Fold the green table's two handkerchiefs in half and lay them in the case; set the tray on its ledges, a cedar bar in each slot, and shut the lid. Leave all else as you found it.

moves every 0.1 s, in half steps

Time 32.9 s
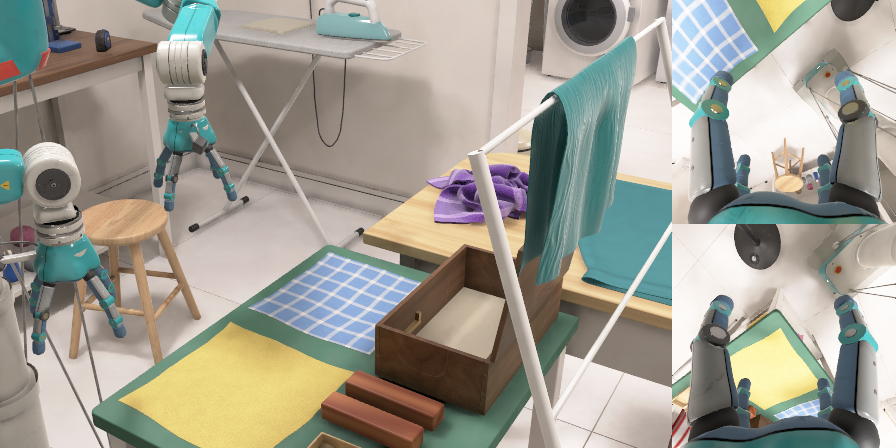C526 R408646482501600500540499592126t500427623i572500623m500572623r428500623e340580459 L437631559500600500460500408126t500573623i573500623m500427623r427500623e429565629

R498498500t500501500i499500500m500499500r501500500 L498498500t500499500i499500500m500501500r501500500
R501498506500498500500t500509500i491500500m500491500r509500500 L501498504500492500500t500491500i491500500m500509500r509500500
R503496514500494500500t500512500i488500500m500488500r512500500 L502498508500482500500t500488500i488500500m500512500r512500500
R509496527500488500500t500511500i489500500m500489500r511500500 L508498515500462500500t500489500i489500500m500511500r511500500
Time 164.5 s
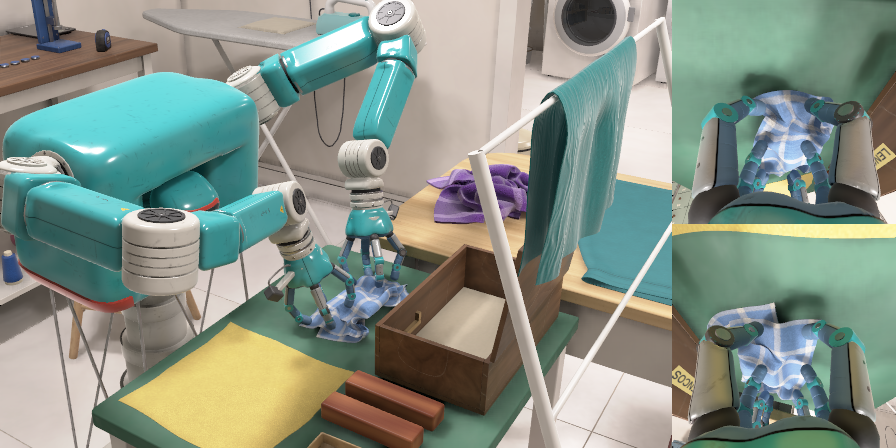C526 R491677535532595507479500598062t500462623i534500623m500538623r462500623e443612468 L512677564508595468598499521062t500538623i534500622m500462623r462500623e526581634

R467506508498500509500i505500501 L474504521509500502500
R468506506498500509500i507500501 L476506520507500502500i506500502
R466506506498500509500i509500502 L475506523509500502500i508500502
R466506506498500509500i512500502 L473506525509500504500i511500502
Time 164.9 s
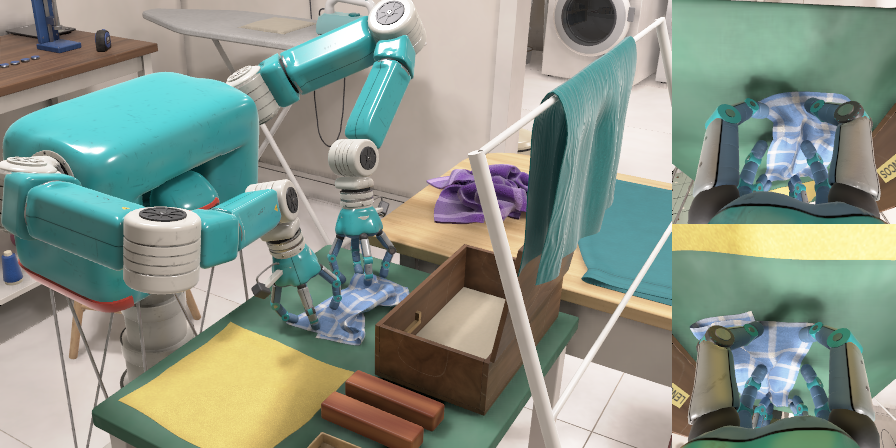C526 R486677536527596506479500598062t500462623i530500622m500538623r462500623e443612468 L508678567507596473598499521062t500538623i530500622m500462623r462500623e525581633

R465506507498500509500i514500502 L473506525509500504500i514500502
R468506506498500509500i516500502 L475506523509500502500i515500503
R474506504499500506500i518500503 L480506517507500502500i517500503
R480506503499500504500i521500503 L487506514i519500503
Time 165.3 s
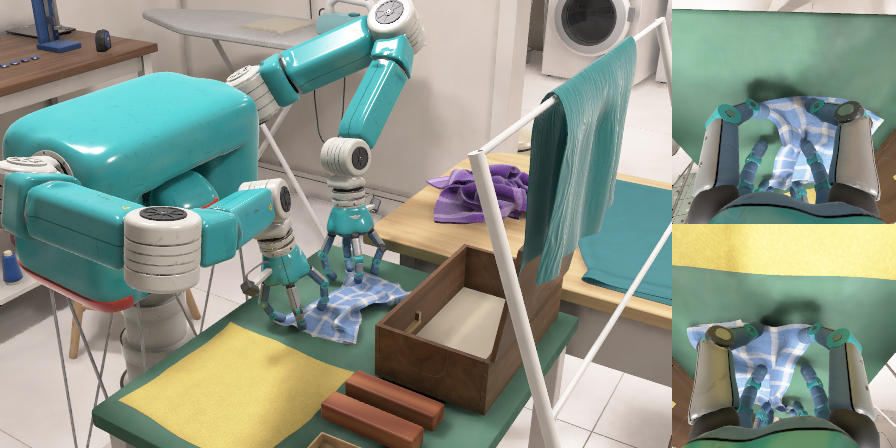C526 R480678537521598505479500598062t500462623i529500621m500538623r462500623e443612468 L503679571505598479598499520062t500538623i529500621m500462623r462500623e525580632

Ri523500503 L490504511502498501500i521500503
Ri524500503 L494504508i523500503
Ri526500503 Li524500503
Ri528500502 Li526500502
R492504502i530500502 L494506508i527500502
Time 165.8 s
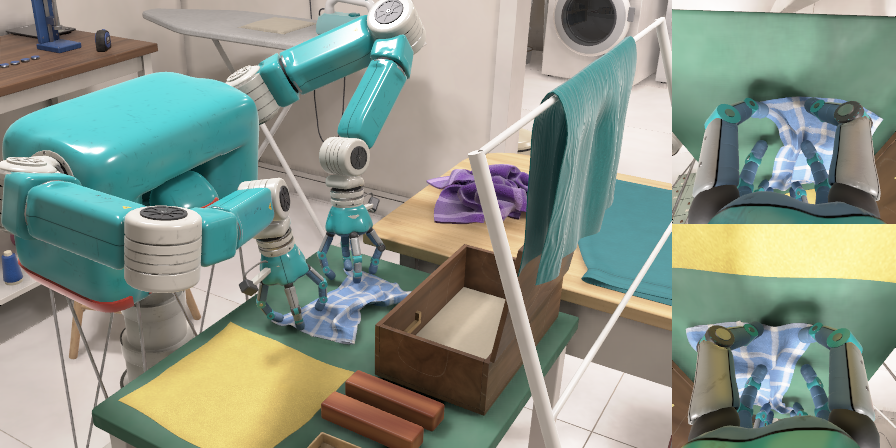C526 R479678537521598504479500598062t500462623i529500621m500538623r462500623e443612469 L503678571505598480598499521062t500538623i531500622m500462623r462500623e525580632

R486504501i531500502 L493506512i528500502
R480506501i531500501 L491506521i529500502
R475506500i531500501 L490506527i530500501
R473504500i531500500 L490504527i531500501
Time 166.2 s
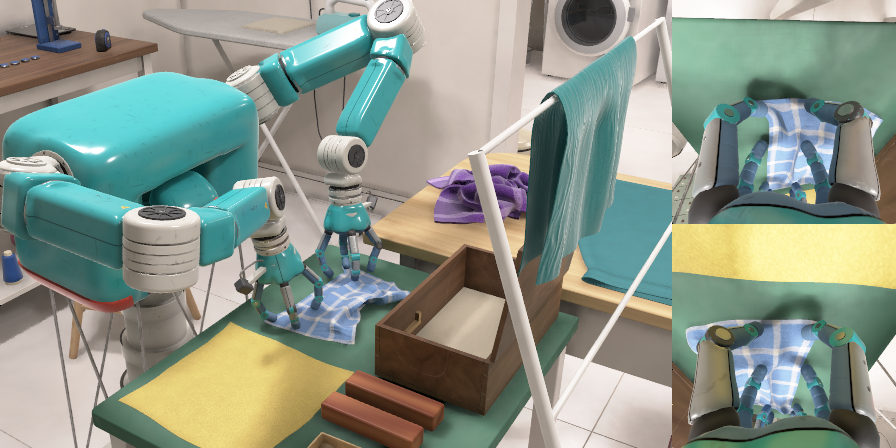C526 R478678538521598504479500598062t500462623i533500622m500538623r462500623e443612468 L502678573505598479598499521062t500538623i532500622m500462623r462500623e525580634

R475502500i532500500 L492502527i532500501
R484496500500500502500 L495496520502500501500i532500500
R496490499499500506500i528500499 L498488507504500501500i530500499
R508486500497500513500 L502486493513500503500i526500498e490480476
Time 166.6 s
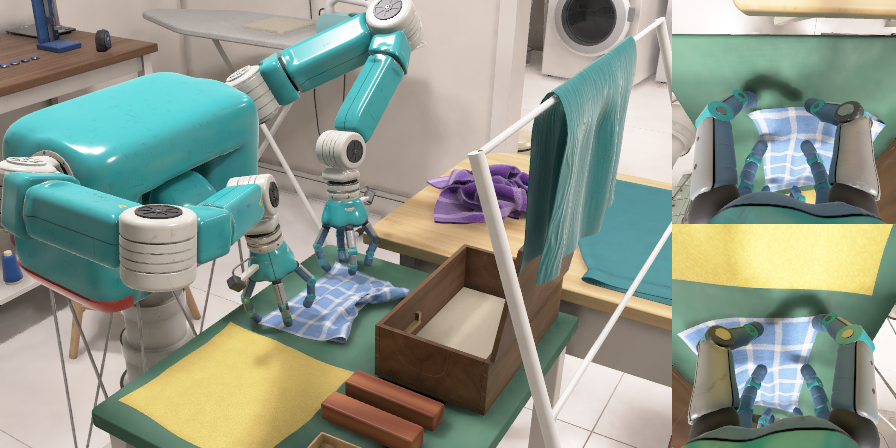C526 R474676538518598504479500598062t500462623i554500624m500538623r462500623e442611467 L501677577504598481598500521062t500538623i553500624m500462623r462500623e525579636

R521486503495500522500i507500499 L505488480522500507500i503500499e488478449
R524490505496500526500i482500501 L505490478524500506500i482500501
R520492505497498521500i476500501 L502492481520500505500i477500501
R511494503497498515500i479500500 L499494488514500505500i481500500
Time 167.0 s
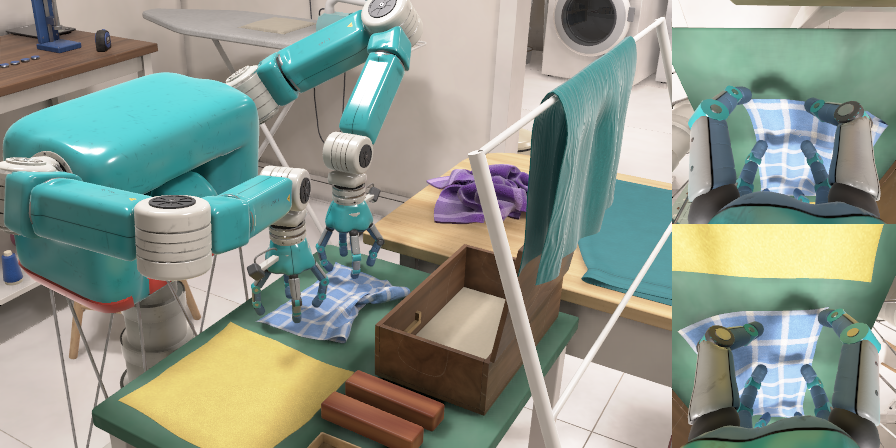C526 R478675538502600501478499598062t500462623i550500624m500538623r462500623e446610473 L502675573500600497598501521062t500538623i549500624m500462623r462500623e523576626

R504496501499500506500i488500499
hold
hold
Ri499500500 L498498500
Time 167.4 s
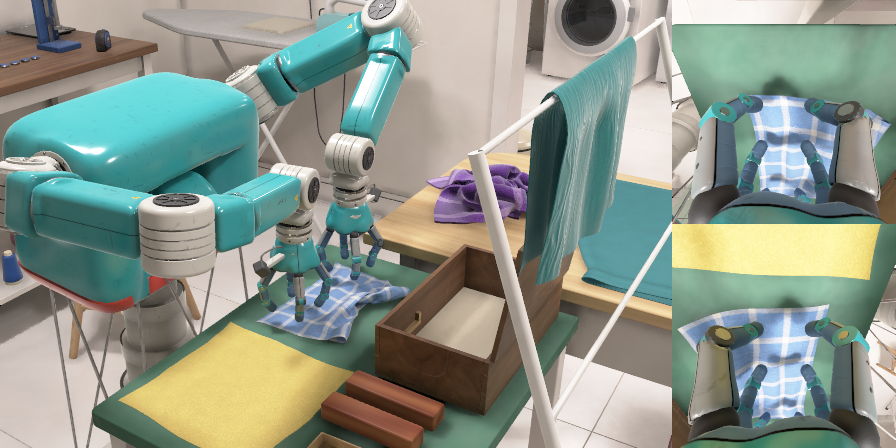C526 R479674538499600501478499598062t500462623i538500623m500538623r462500623e447610474 L502675572499600500598501521062t500538623i539500623m500462623r462500623e523576625

R494504501 L494504499i499500500
R490512500 L489512498
R486518501500500498500 L487518497
R486520501 L487518497500500498500
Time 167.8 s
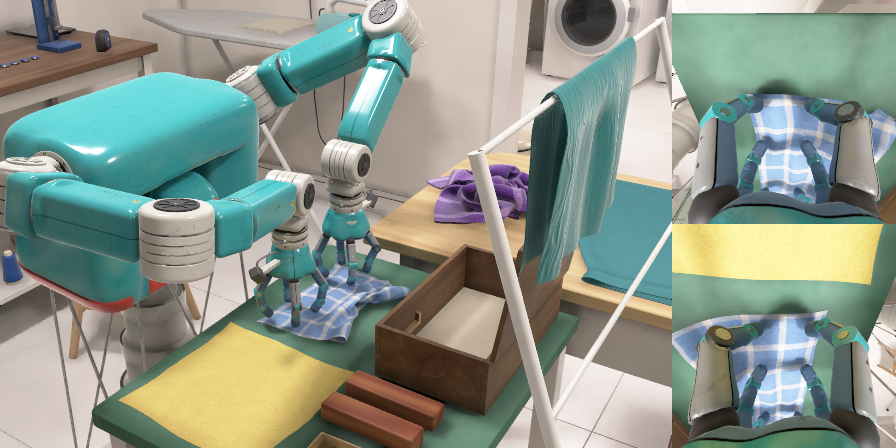C526 R477678538499600501478499598062t500462623i538500623m500538623r462500623e447611473 L500678571499600500598501521062t500538623i538500623m500462623r462500623e523578622

R490520500 L491518498
R496518501 L496516501
R498518500 L498516500
R498516500 L498514500
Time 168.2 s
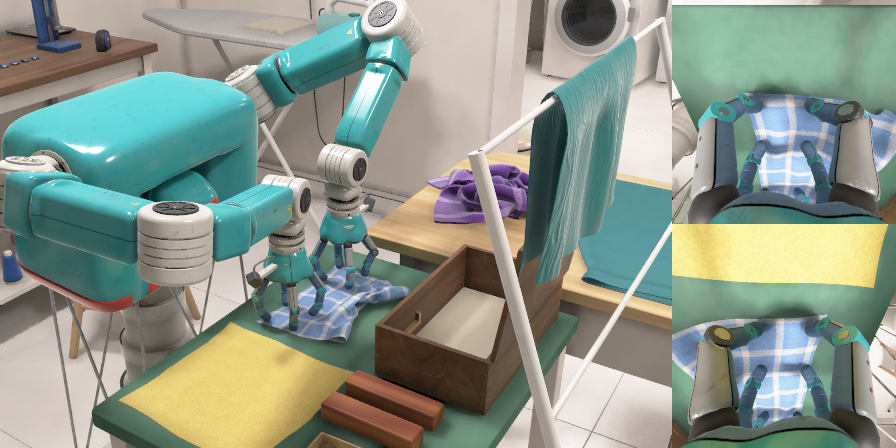C526 R477679538501600501478499598062t500462623i538500623m500538623r462500623e447613473 L499680571500600500598500521062t500538623i538500623m500462622r462500623e523579620

R498512500 L498510500
R498510500i499500501r501500501 L498508500
Rm500499501 L498506500
R498508500 Li499500501r501500501
hold
Lm500500501
Rm500499500
hold
Rt500504500i495500500m500495500r505500500 Lt500496500i496500500m500504500r504500500
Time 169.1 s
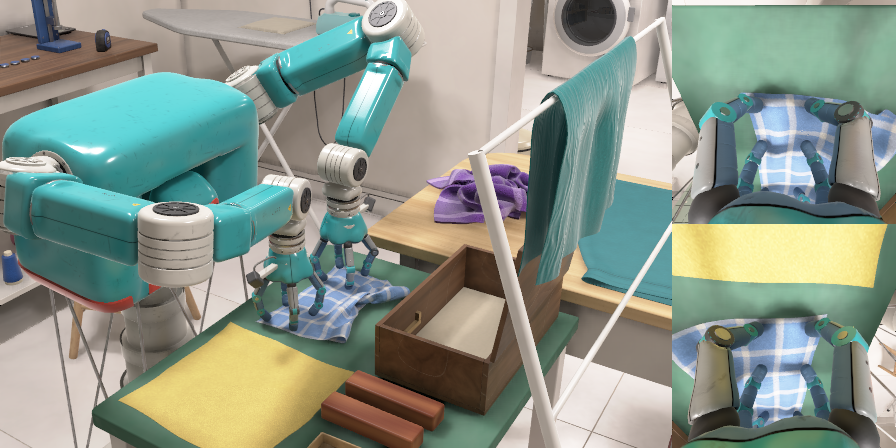C526 R477679538500600501478499598062t500462623i538500623m500538623r462500623e447613473 L499680571499600500598501521062t500538623i538500623m500462623r462500623e523579620

R499510502t500505500 L498508499i495500500m500505500r505500500
R499510504 L495508497t500496500
R501510506t500505500i495500500m500495500r505500500 L495508497t500496500m500505500r505500500
R501510506t500506500i495500500m500494500r505500500 L497508495t500496500m500505500r505500500
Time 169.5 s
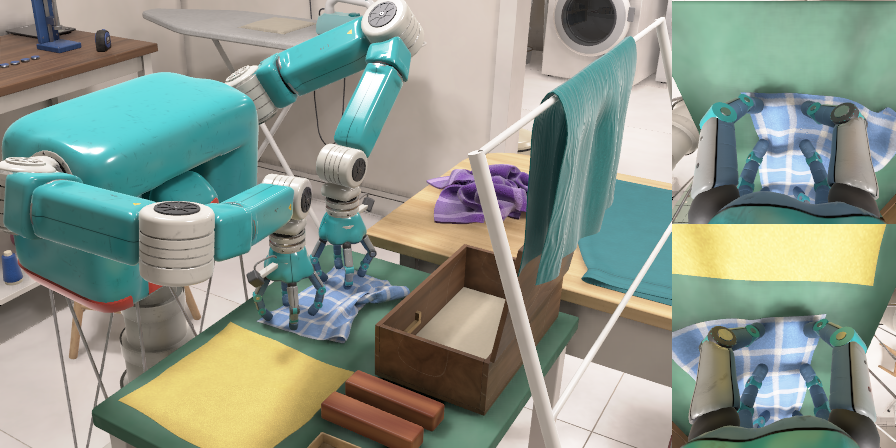C526 R477679539500600501479499598058t500464624i536500623m500536623r464500623e447613473 L499680571500600500598501521054t500533623i538500623m500465623r465500623e523579620

R501510506t500503500i495500500r505500500 L497508495t500496500i495500500r505500500
R504508507t500501500i495500500m500494500r505500500 L495506495t500496500i499500500m500504500r505500500
R504508507i495500500r505500500 L495506495t500496500m500504500
R504508507t500502499i495500500m500494500r505500500 L497508495t500496500m500504500r505500500
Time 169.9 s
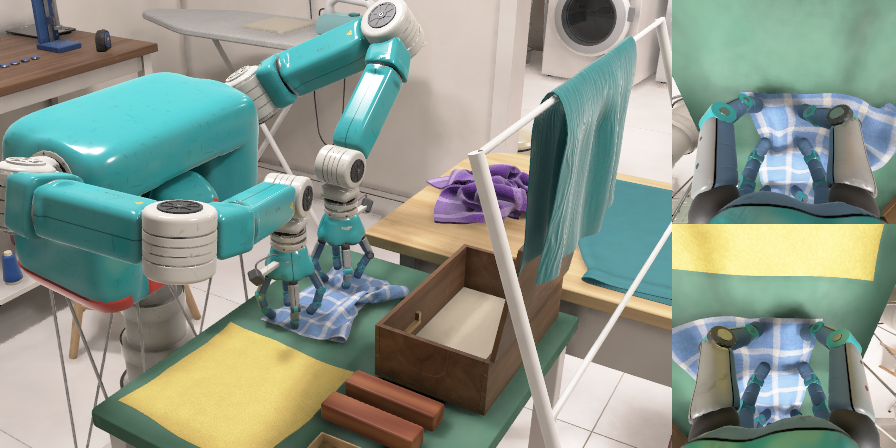C526 R477679540500600500479500598056t500463624i532500623m500532623r467500623e448613474 L498680570500600500598500521046t500528623i538500623m500469623r468500623e523579619

R503508505t500502499i495500500m500495500r505500500 L497508495t500496500i500500501m500504500
R503508505i494500500m500495500r505500500 L495506495t500496500r504500500
R504508507i499500500m500495500r505500500 L495506495t500496500i500500501m500504500r504500500
R504508507m500494500r505500500 L495508495t500496500r504500500
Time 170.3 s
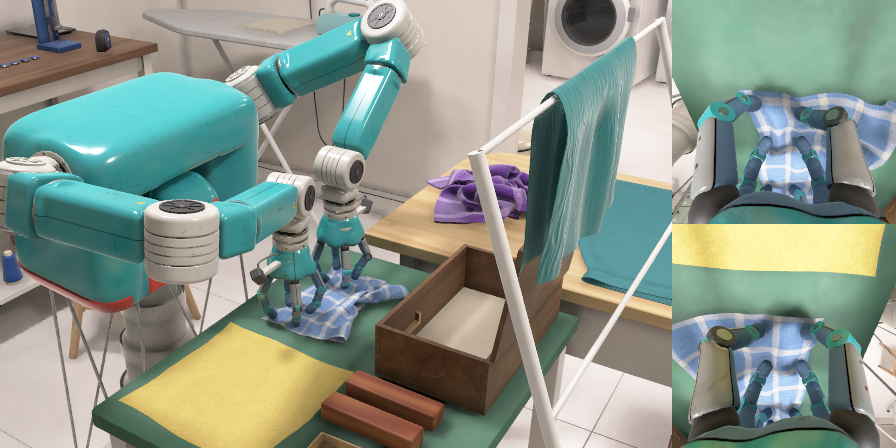C526 R478679540499600501478499598050t500464623i532500624m500528623r471500623e448613475 L498680569500600501598500521039t500525623i540500623m500472623r472500623e523579618

R504508507m500494500r505500500 L495508495t500495500i499500500m500504501r504500501
R502508508i499500500m500495500r505500500 L493506496t500495500i499500500
R501508506m500495500r505500500 L495506495t500499500m500504501r504500501
Rm500495500r505500500 Lm500505500r505500500
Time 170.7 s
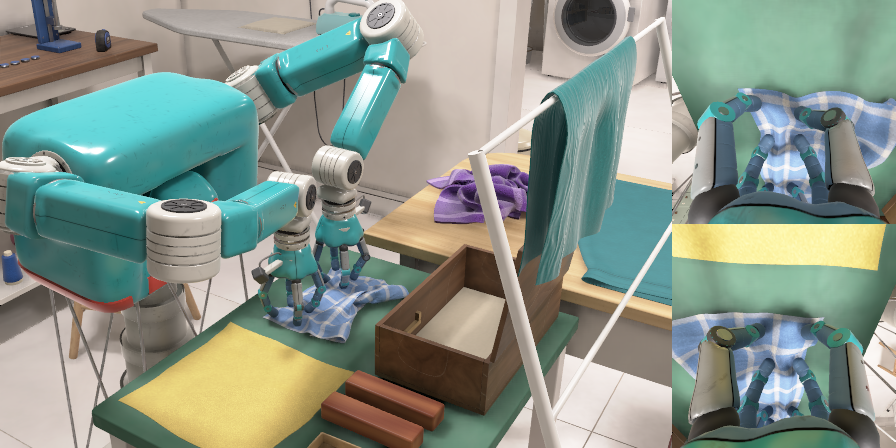C526 R478679541499600501478499598045t500464623i533500623m500523623r476500623e449613476 L497679569500600500598500521035t500524624i540500623m500475623r475500623e522579617

Rm500495500r505500500 Lm500505500r506500500
Ri499500500m500494500r505500500 L498508499m500505500r506500500
Rm500497500r505500500 L498508500500500502500m500505500r506500500
Rm500499500r505500500 Lm500505500r501500500
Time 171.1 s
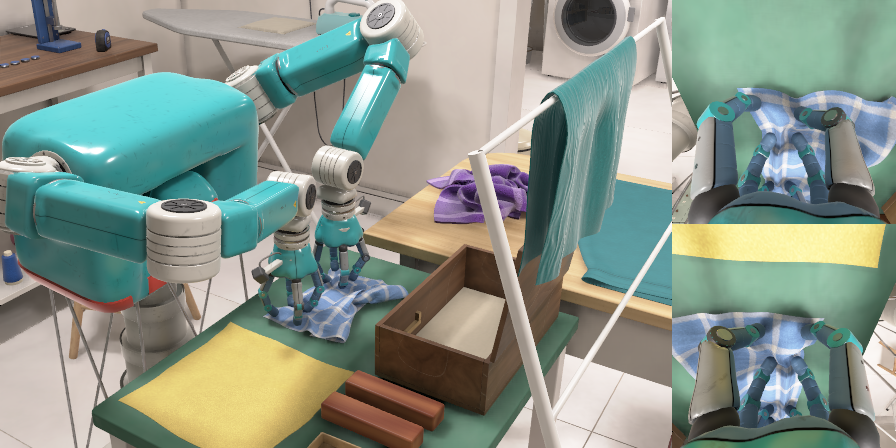C526 R478679542500600501478499598043t500465623i533500623m500521624r479500623e449613476 L497679568500600499598500521031t500524624i541500623m500479623r479500624e522579617

Rr506500500 Lm500506500
R500510498t500507499i488500497m500488495r511500495 Lt500497498i496500499m500504498r505500498
Rt500517495i474500490m500475487r523500487 L500510502t500487494i481500495m500517491r518500491
R498512499t500525490i462500481m500467477r533500477 Lt500478489i469500489m500528482r529500482
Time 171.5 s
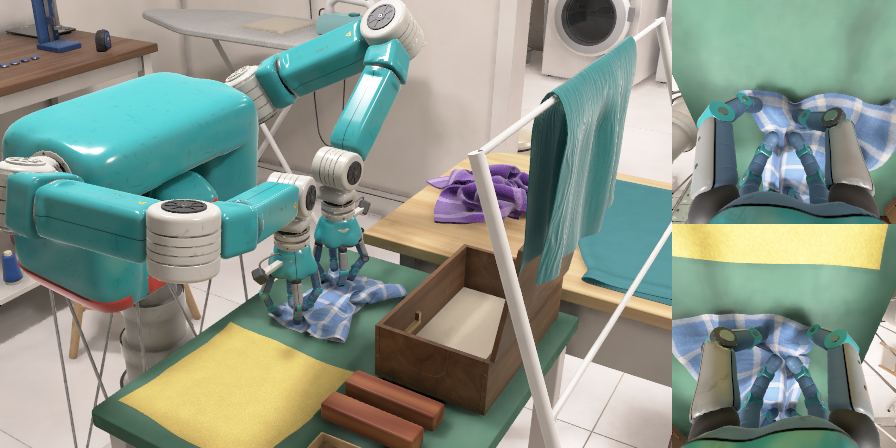C526 R478680541500600501478499598023t500472621i520500619m500509618r491500618e449613476 L497680569499600501598501521016t500517620i537500622m500488620r488500620e523579617

Rt500524490i469500483m500474481r526500481 Lt500477487i464500486m500530479r530500479
Rt500516493i482500491m500476483r524500483 Lt500485492m500522485r522500485
Rt500510496m500475484r525500484 Lt500486493i483500493m500522485r522500485
Ri484500492r526500483 Lm500523485
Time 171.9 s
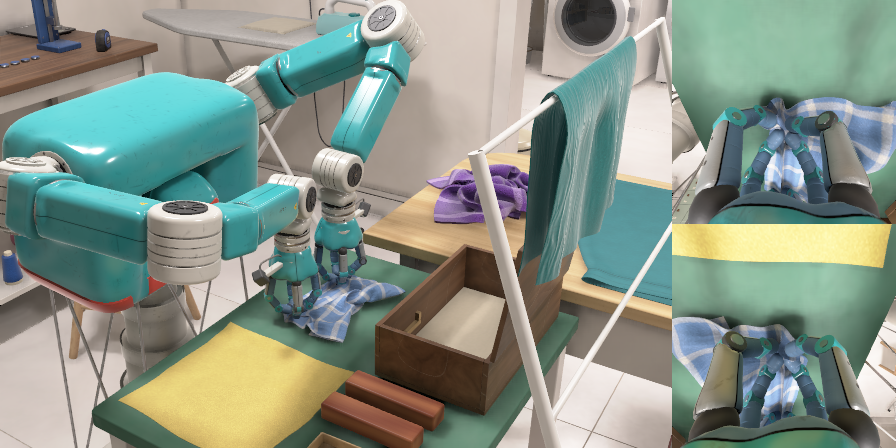C526 R478680542500600501479499598010t500484618i511500616m500508619r491500619e449614476 L497681568499600500598501521006t500511619i519500618m500491618r492500618e523580616

R498504500500500500500t500511495i483500491m500473482r527500482 L502502501t500485491r523500484
R498510500i482500490m500473481r528500481 L502506501i483500491m500524483r524500483
Rt500512494i481500489m500472480r528500480 L502508501t500484491m500525483r525500483
Rm500471479r529500479 Lt500484490
Rt500512493i480500488 Lm500525482r525500482
Rt500513493 Lt500483489i482500490m500526481
Rm500470478r530500478
Ri480500487
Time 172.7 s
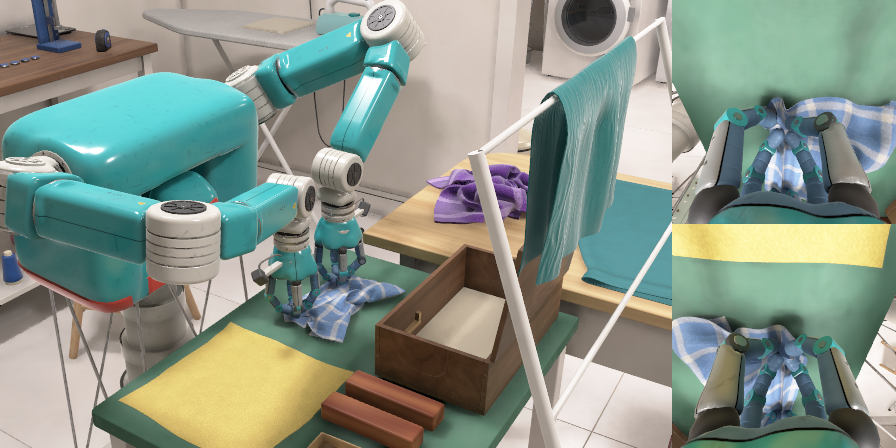C526 R478680541501600501479499598009t500485619i511500618m500508621r492500621e449614476 L497680568499600500598501521005t500511619i519500618m500492619r492500619e523580616

Ri479500487m500470477 L502510501
Rt500513492m500469477r531500477
hold
Ri479500486
Rt500514492m500469476r531500476
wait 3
Ri478500486
hold
hold
Rr532500476
R498512500
hold
Ri478500485m500468475r532500475
Rt500514491
hold
hold
Rt500518487i473500479m500464467r537500467 L502508501t500479485i476500485m500530474r530500474
R498508500t500522484i469500474m500461461r539500461 L502506501t500476482i472500481m500534469r534500469
R498504500i469500473m500460460r540500460 L502502501t500475481i471500480m500534468r534500468
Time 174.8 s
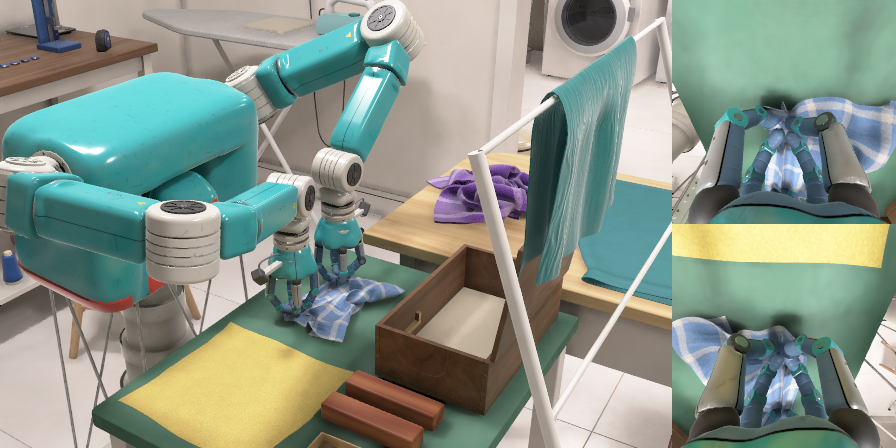C526 R478680542501600501479499598008t500486619i510500618m500508621r492500621e448613476 L497680568499600500598501521005t500511619i518500618m500492619r492500619e523580616

R498504500t500521484m500460459r540500459 Lm500535467r534500467
R498504500t500521484i469500473 L502502501r535500467
Rr541500458 Lm500535466
L501504504i480500485m500536466r535500467
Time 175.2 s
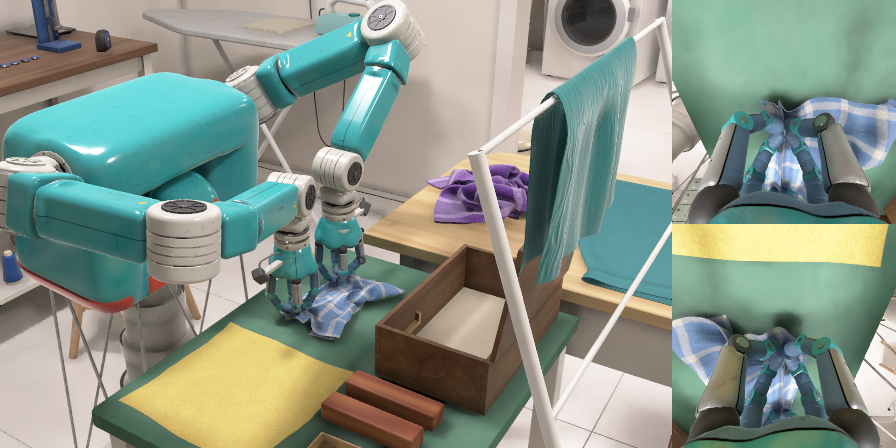C526 R478679542501600501479499598006t500488619i510500618m500508622r492500622e449613476 L497680568499600500598501521003t500509619i510500615m500492620r492500619e523579617

R498504499m500459458
hold
Ri468500472 Lt500476481i480500484m500536465
Rm500459457r541500457 Lr536500466
L501504504
R500502500 L501500504
R500498500 L503498503
R500492498 L502490501i480500484m500536464r536500465
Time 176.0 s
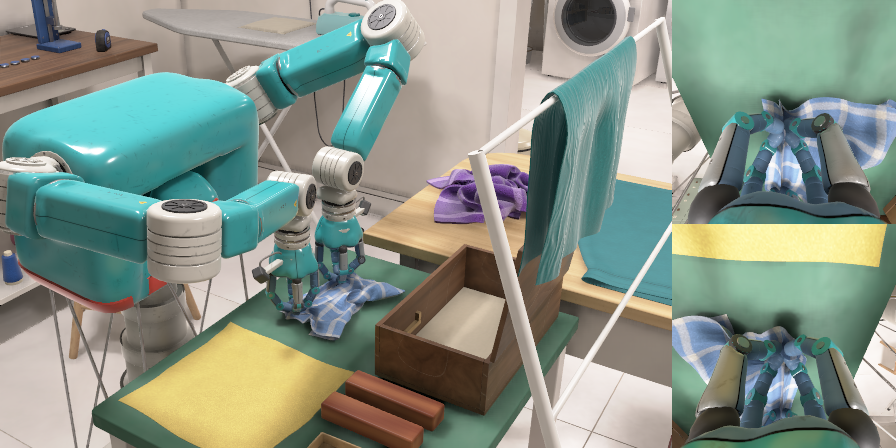C526 R479679542500600501479499598006t500488618i510500618m500508623r492500623e449613476 L497680568499600500598501521003t500508619i509500615m500492620r492500620e523579617

R501484498m500459456 L502482500t500475480
R501474498r542500456 L504474499i480500484
R501470498 L504470499
R501470498 L504470499m500537463
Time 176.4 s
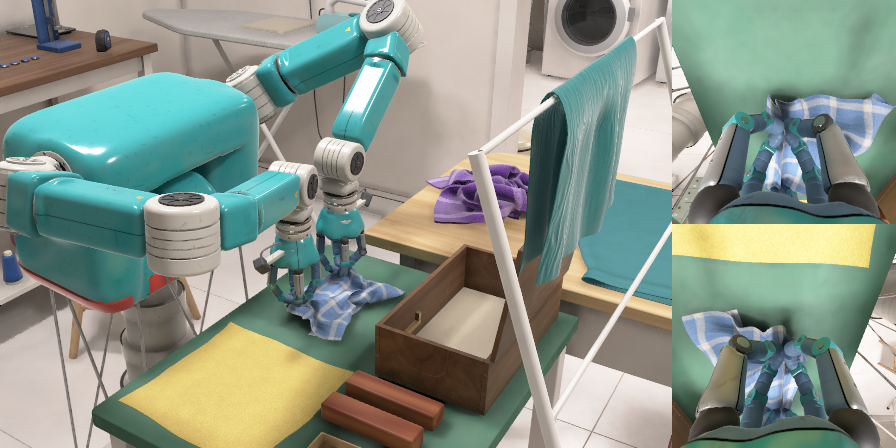C526 R479674541500600501479499598005t500489618i510500618m500508623r492500623e448611476 L498674567499600500598501521002t500508620i509500615m500492620r492500620e522577619

R501474498r542500455 L502474500
R502482500m500458455 L502482501r537500464
R500488500 L502486501
R498492499
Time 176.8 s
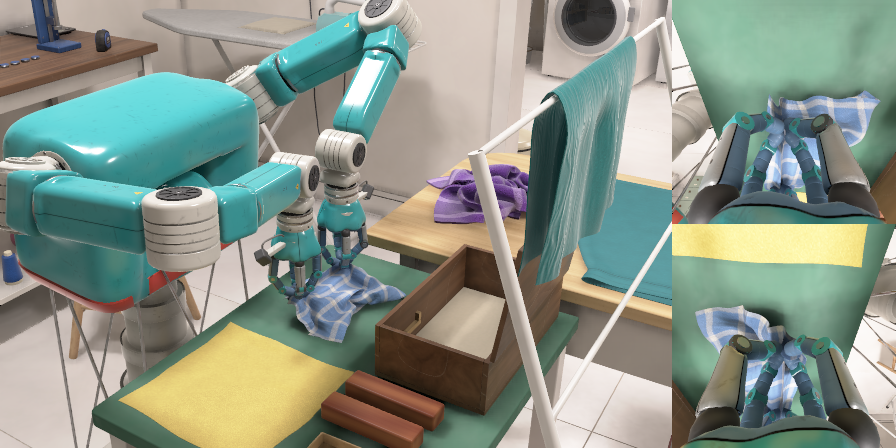C526 R480671541500600501479499598005t500489618i510500618m500508623r492500623e448609476 L498671567499600500598501521002t500508620i509500615m500492620r492500620e521575621

Li479500483
Rt500521484
hold
Rm500458454
Rr542500454
R500496500 L500494502
R503486497 L504484499
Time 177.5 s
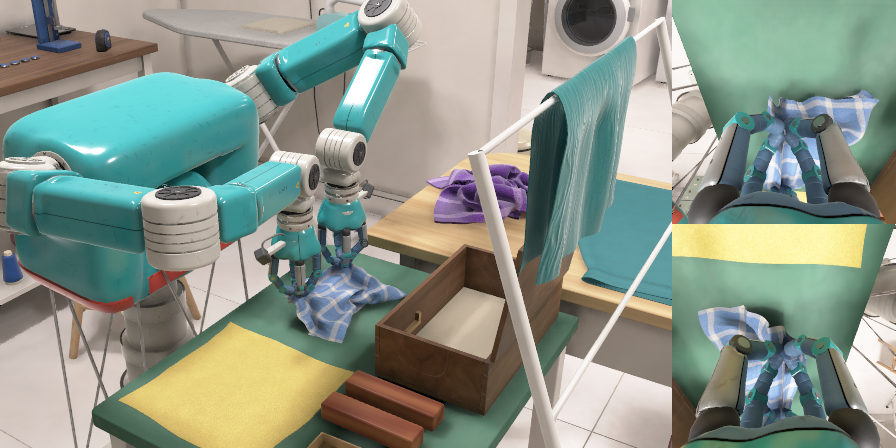C526 R480670541500600501479499598005t500489618i510500618m500508623r492500623e448608476 L499670567499600500598501521002t500508620i509500615m500492621r492500620e521575621

R511470493498500499500 L509470496500500498500
R519450487497500497500 L516450490497500497500
R525434484499500494500 L523432486497500497500
R532420480497500495500 L531416482495498495500
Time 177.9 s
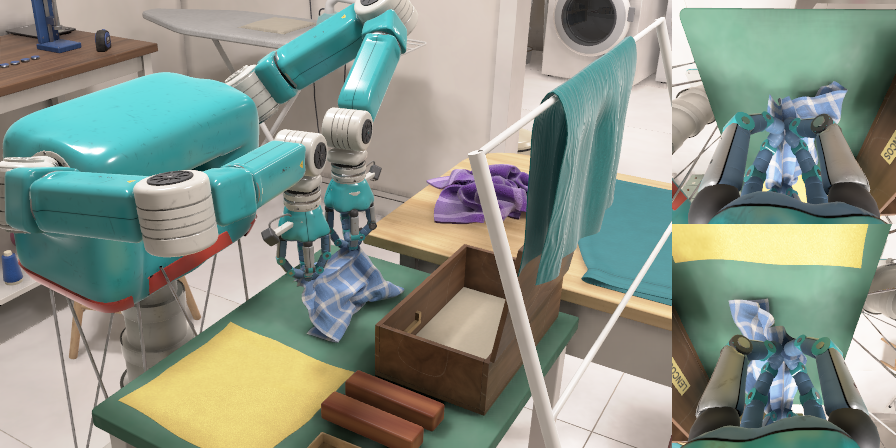C526 R484661538502600500478500598005t500489618i510500618m500508623r492500623e447603475 L502661565501600498598499521002t500508620i509500615m500492621r492500620e520571625

R538410478496502493500 L536408481494500493500
R542408477496502493500e492448508 L538408480496500493500e481470523
R543410475494500491500e493448512 L541410476496500493500e481472515
R547412472493500489500e493454514 L545412473494500491500
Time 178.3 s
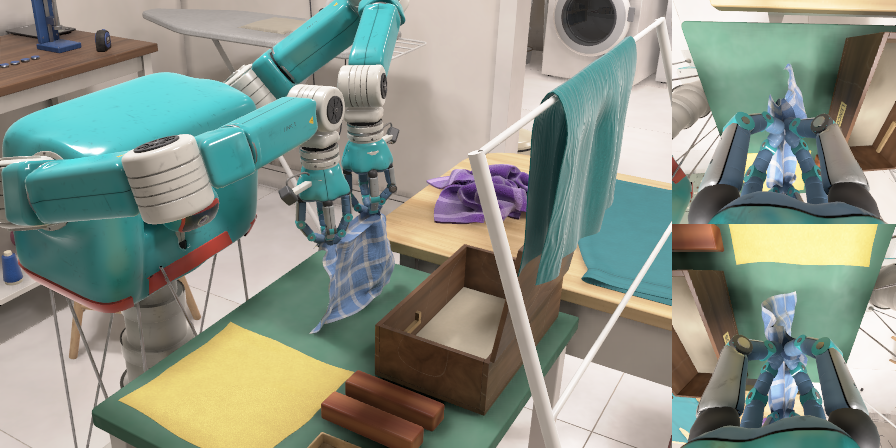C526 R495639532509600496479506598005t500489618i510500618m500508623r492500623e445592477 L512639559507600494598495521002t500508620i509500615m500492621r492500620e516565630

R551414471493500489500 L549412474491500488500
R551414471493500487500 L551414471493500487500m500537462
R551416471491500488500 L553416471493500487500
R554422468491500488500 L553422471493500487500
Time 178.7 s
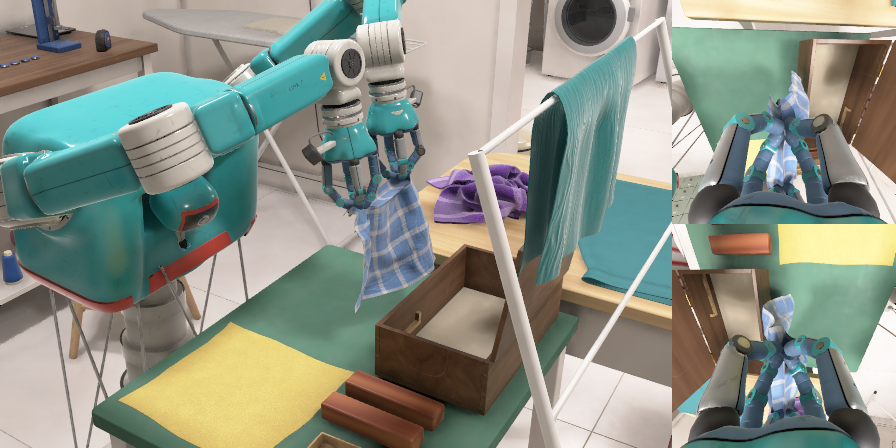C526 R506621526517598491480513597005t500489618i510500618m500508623r492500623e445584482 L524621552515598488597488522002t500508620i509500615m500492621r492500620e513562631

R558428467491500488500 L556428468490500486500
R561440464491500488500 L561440463490500486500
R565452462493500487500 L565452462493500487500
R566468459493500487500 L566468459493500489500
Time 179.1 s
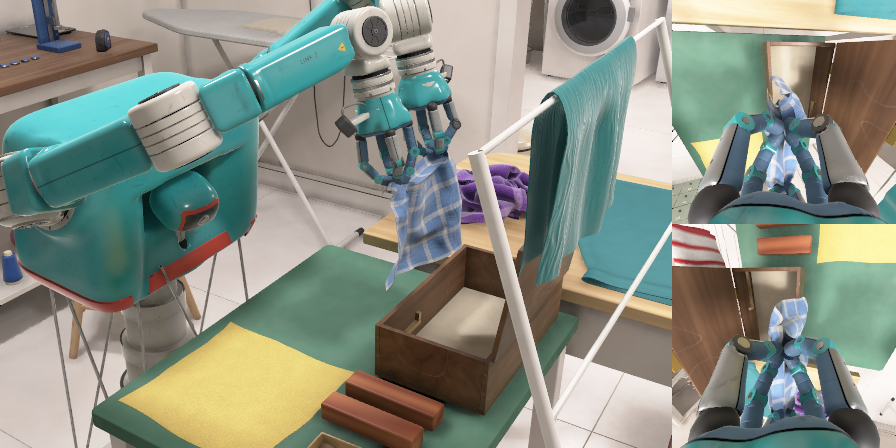C526 R521609517526596485481520596005t500489618i510500618m500508623r492500623e447580489 L538610544524596483595480523002t500508620i509500615m500492621r492500620e512561625

R566482459493500487500 L566482459493500489500t500474479
R554500466494500491500 L554502468494500491500
R541518476497500495500 L539518476
R525530486e510516506 L525530486m500538461
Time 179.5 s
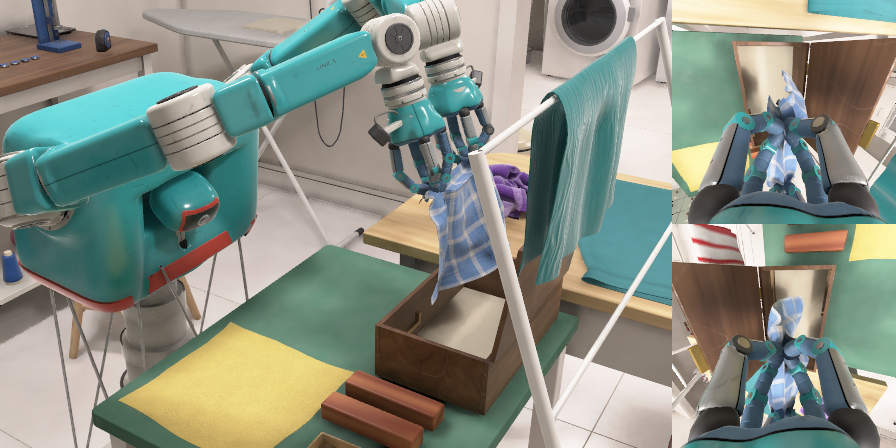C526 R532611511530594482482524596005t500489618i510500618m500508623r492500623e450582496 L549611537528594479594477523002t500508620i509500615m500492621r492500620e514565618

R512534491500500500500e505514497 L512532491500500500500r538500463
R503526497 L503526497
R500518500500500502500 L500516500500500500500
L499508502t500474478r538500462
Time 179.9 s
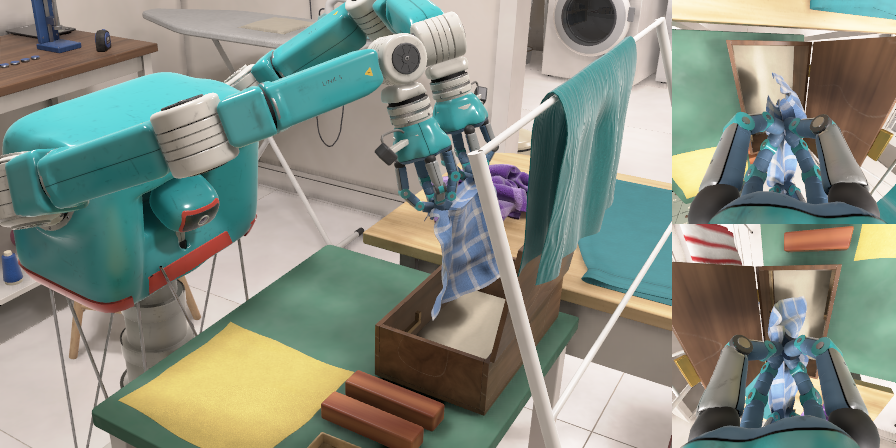C526 R533617510529594483482523596005t500489618i510500618m500508623r492500623e451585495 L550617536528594480595477523002t500508620i509500616m500492621r492500620e516568617

hold
hold
hold
hold
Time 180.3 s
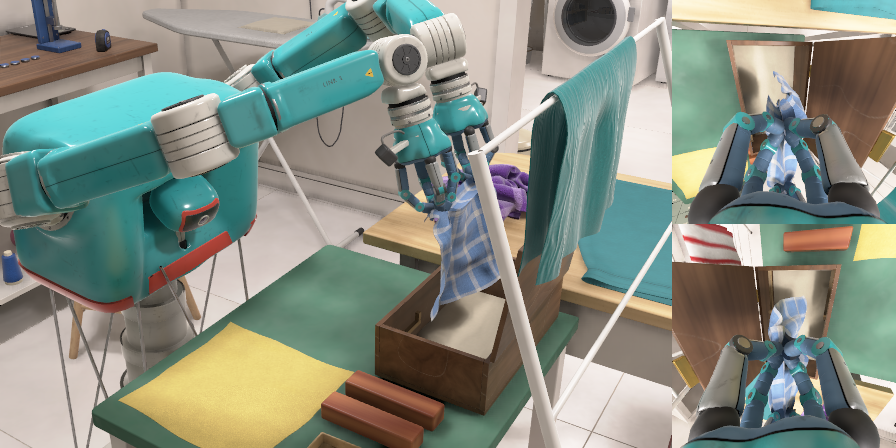C526 R533617510529594483482523596005t500489618i510500618m500508623r492500623e451585495 L550617537528594480595477523002t500508620i509500616m500492621r492500620e516568617

hold
L499496502
hold
hold
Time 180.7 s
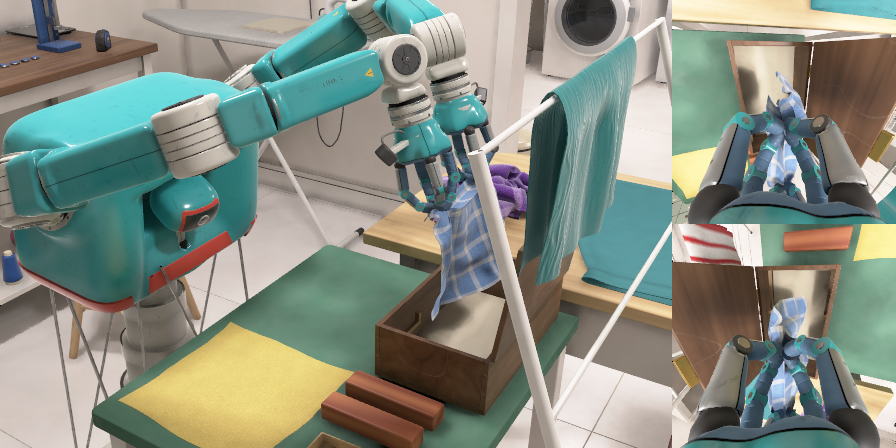C526 R533617510529594483482523596005t500489618i510500618m500508623r492500623e451585495 L550617537528594480595477523002t500508620i509500616m500492621r492500620e516568617

hold
hold
hold
hold
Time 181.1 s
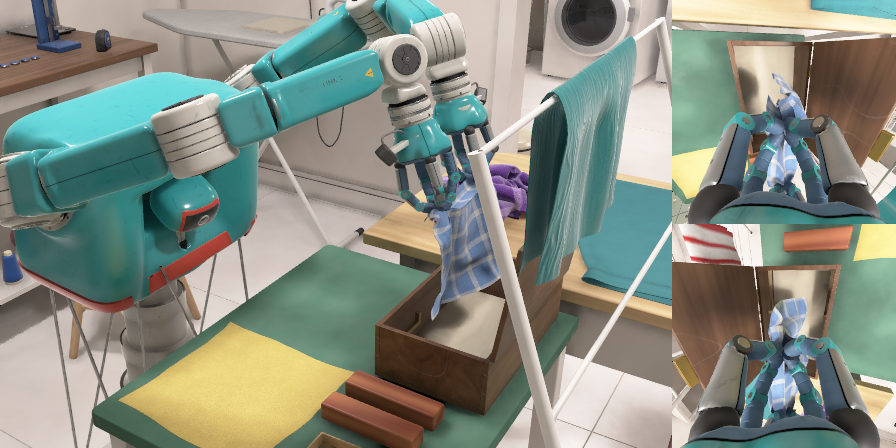C526 R533617510529594483482523596005t500489618i510500618m500508623r492500623e451585495 L550617537528594480595477523002t500508620i509500616m500492621r492500620e516568617

hold
hold
hold
hold
hold
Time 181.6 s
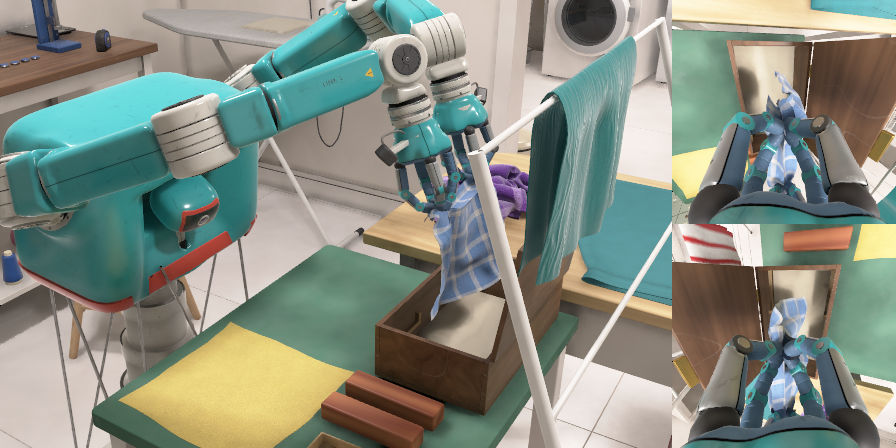C526 R533617510529594483482523596005t500489618i510500618m500508623r492500623e451585495 L550617537528594480595477523002t500508620i509500616m500492621r492500620e516568617

hold
hold
hold
R497500503 L497498503503500503500
